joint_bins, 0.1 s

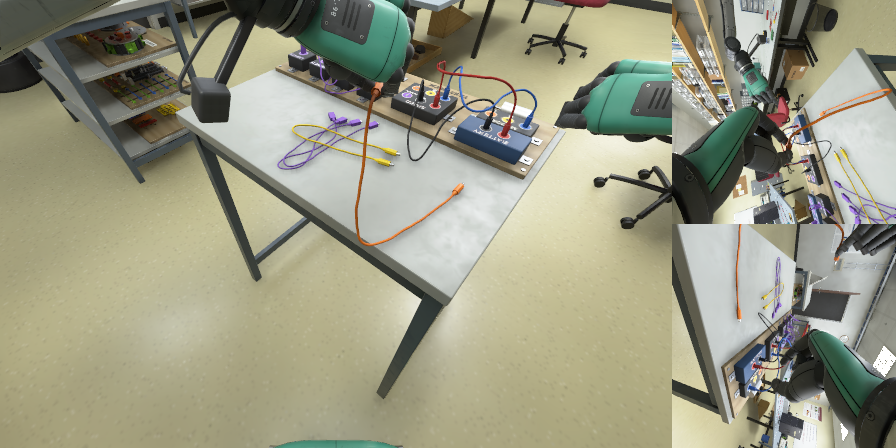R joints 83 97 -69 124 87 -32 -58, 533 -342 166, 74 -27 -61, 34 94 0, 13, tips 15 27 124, 15 67 125, 6 43 74, -10 40 66, -21 39 59. L joints 99 39 -71 110 89 -52 -53, 516 -48 228, 68 -24 -70, 35 94 2, 0, tips 13 -36 124, 16 -58 127, 6 -45 63, -10 -43 56, -22 -42 51. Torso joints 199. Base. Head 0 40. Camera 162 0 401, 64 0 -77, 0 -100 0

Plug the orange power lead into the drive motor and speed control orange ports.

124 118 125 135 80 120 174 35 128 128 128 128 128 128 128 128 128 128 128 128 128 128 128 128 128 128 128 128 128 128 0 128 128 128 128 128 128 128 128 128 128 128 128 128 128 128 128 128 128 128 128 128
